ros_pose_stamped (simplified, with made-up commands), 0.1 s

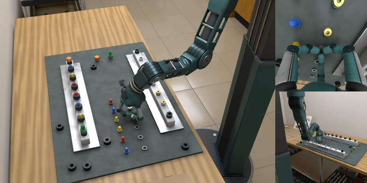R 460 242 881, 0 0 -100, -100 1 0, 11, tips 0 -14 136, 12 7 136, -12 7 137. Base. Camera 468 1140 1804, -2 -75 -66, -100 3 0
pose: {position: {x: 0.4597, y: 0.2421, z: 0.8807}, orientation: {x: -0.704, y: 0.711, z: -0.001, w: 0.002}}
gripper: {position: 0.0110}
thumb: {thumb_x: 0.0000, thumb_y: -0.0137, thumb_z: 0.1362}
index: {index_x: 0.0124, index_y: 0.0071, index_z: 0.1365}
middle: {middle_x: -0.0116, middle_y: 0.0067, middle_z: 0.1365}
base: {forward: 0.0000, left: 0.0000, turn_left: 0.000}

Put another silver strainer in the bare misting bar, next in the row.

pose: {position: {x: 0.4597, y: 0.2422, z: 0.8866}, orientation: {x: -0.704, y: 0.711, z: 0.000, w: 0.001}}
gripper: {position: 0.0000}
thumb: {thumb_x: 0.0000, thumb_y: -0.0122, thumb_z: 0.1340}
index: {index_x: 0.0075, index_y: 0.0042, index_z: 0.1332}
middle: {middle_x: -0.0080, middle_y: 0.0049, middle_z: 0.1332}
base: {forward: -0.0001, left: 0.0000, turn_left: 0.000}
